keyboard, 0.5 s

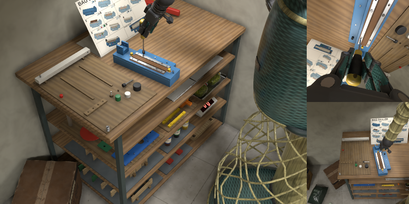R -28 1054 1551, -36 90 25, -55 2 -84, 31. Base. Camera 1276, 0 70 71, 100 0 0

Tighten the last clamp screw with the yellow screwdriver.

> a4 s5 e17 x31
